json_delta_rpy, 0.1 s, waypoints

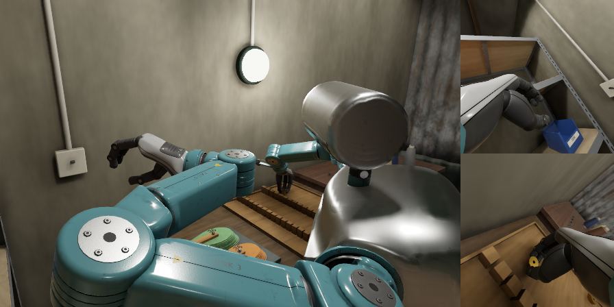R 369 -719 22, -1 0 -100, -34 -94 0, 18, tips 15 29 124, 24 62 126, 7 61 125. L 506 124 392, 83 5 -55, -53 -25 -81, 31, tips 15 -24 124, 24 -70 125, 6 -70 125. Base. Camera 101 594 614, 35 -89 -30, -93 -37 0

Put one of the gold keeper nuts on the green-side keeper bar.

{"right": {"position": {"x": 0.5, "y": 0.9, "z": 18.0}, "rotation": {"roll": -0.3, "pitch": -0.7, "yaw": 0.5}, "grip": 0.03, "thumb": {"thumb_x": 1.0, "thumb_y": 9.0, "thumb_z": -2.0}, "index": {"index_x": -1.0, "index_y": -3.9, "index_z": -1.9}, "middle": {"middle_x": -1.0, "middle_y": -5.0, "middle_z": -2.0}}, "left": {"position": {"x": 0.8, "y": 0.9, "z": -0.3}, "rotation": {"roll": 0.0, "pitch": 0.1, "yaw": -0.1}, "thumb": {"thumb_x": 0.1, "thumb_y": 0.4, "thumb_z": 0.1}, "index": {"index_x": 0.1, "index_y": -0.2, "index_z": 0.0}, "middle": {"middle_x": 0.0, "middle_y": -0.3, "middle_z": 0.1}}, "base": {"forward": 0.2, "left": -0.2, "turn_left": 0.0}}
